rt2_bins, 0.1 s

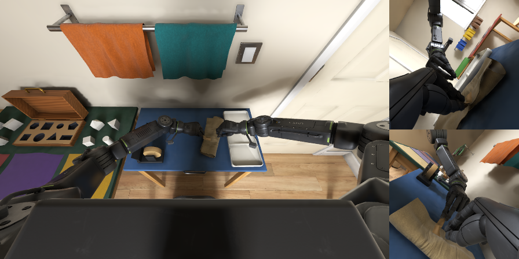R 440 -123 872, 10 38 -92, 23 89 39, 0, tips 12 34 104, 19 41 105, 6 41 105, -8 35 51, -18 34 46. L 458 -38 840, 12 -60 -79, 19 80 -57, 0, tips 14 -32 106, 21 -40 105, 6 -38 106, -8 -36 47, -18 -35 43. Base. Head 0 58. Camera 122 -1 1437, 53 0 -85, 0 -100 0

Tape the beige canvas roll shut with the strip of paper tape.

0 129 132 126 128 128 128 255 128 128 128 128 128 128 128 128 128 128 128 128 128 128 128 128 128 128 128 128 128 255 128 128 128 128 128 128 128 128 128 128 128 128 128 128 128 128 128 128 128 128
